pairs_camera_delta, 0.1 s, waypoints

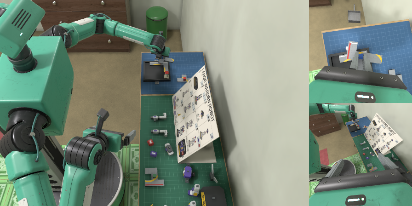R -127 91 833, 25 -16 96, 96 14 -22, 110. L 51 -295 1603, 15 19 97, 95 25 -20, 14. Base. Camera 1186, 0 -60 -80

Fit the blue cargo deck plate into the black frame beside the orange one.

R: position x=+0 y=+0 z=+0 rotation rx=+0.0 ry=+0.1 rz=+0.0 | L: position x=-32 y=+14 z=-10 rotation rx=+0.0 ry=-8.3 rz=-10.8 grip=-14 | base forward=+0 left=+0 turn_left=+0.0
